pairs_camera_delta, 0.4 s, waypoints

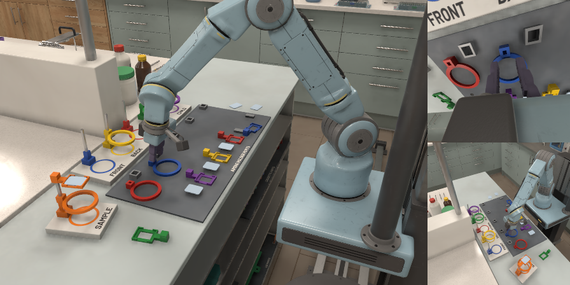R -162 36 1075, -15 81 56, 40 -47 78, 27. Camera 1529, -2 -86 -51

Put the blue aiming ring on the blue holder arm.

position x=-11 y=+12 z=+16 rotation rx=+0.0 ry=-0.7 rz=-0.5
